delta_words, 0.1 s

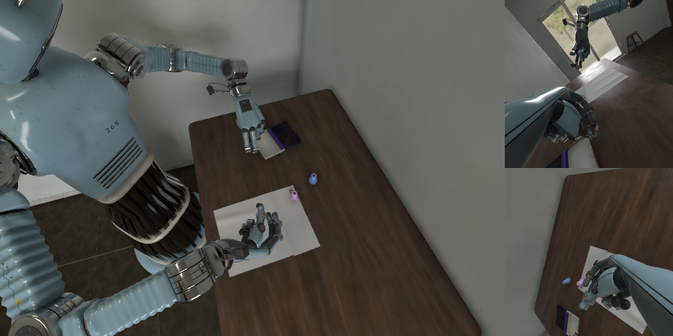R -23 603 246, 19 1 98, 48 87 -10, 36, tips 16 63 127, 25 116 127, 6 115 127, -9 63 71, -21 60 63. L -79 711 545, -5 100 -5, -33 3 94, 16, tips 16 -72 127, 26 -102 128, 7 -106 128, -10 -65 58, -22 -63 51. Camera 1523, -8 84 53, 100 9 0

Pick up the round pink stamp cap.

R left 1 down 3 near 1 tipaway 8 cw 3 tipleft 2 open 1t500499500i500500500m500500500r500500500l500500500 L right 14 up 24 near 39 tipnear 4 ccw 4 tipleft 3 close 15t501494498i500503499m500507498r500500500l501500500
